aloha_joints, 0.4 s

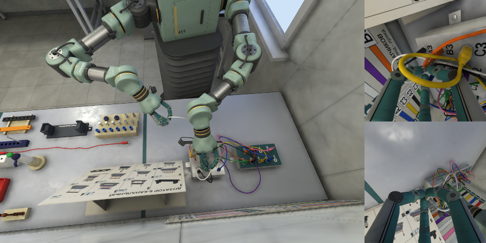R joints 68 68 -71 129 91 -67 35, 470 -220 148, 43 44 -79, 56 56 61, 5, tips 0 -9 143, 11 3 143, -11 4 143. L joints 85 -10 -99 54 74 -79 102, 696 -106 109, 63 2 -77, -77 -7 -63, 11, tips 0 14 146, 11 -9 147, -10 -7 147. Torso joints 351. Base. Camera 801 -242 777, -44 12 -89, 28 96 0
[1.484, -0.171, -1.723, 0.939, 1.296, -1.387, 1.778, 0.08, 0.000, 0.014, 0.146, 0.011, -0.009, 0.147, -0.010, -0.007, 0.147, 1.188, 1.185, -1.241, 2.248, 1.586, -1.173, 0.612, 0.03, 0.000, -0.009, 0.143, 0.011, 0.003, 0.143, -0.011, 0.004, 0.143, 0.351, 0.000, 0.000, 0.000]

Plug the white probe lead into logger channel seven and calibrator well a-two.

[1.516, -0.063, -1.683, 1.084, 1.307, -1.310, 1.594, 0.21, 0.000, 0.023, 0.146, 0.020, -0.013, 0.147, -0.019, -0.011, 0.146, 1.188, 1.187, -1.241, 2.255, 1.582, -1.174, 0.618, 0.09, 0.000, -0.009, 0.143, -0.017, 0.000, 0.124, 0.017, 0.000, 0.125, 0.351, 0.000, 0.000, 0.000]
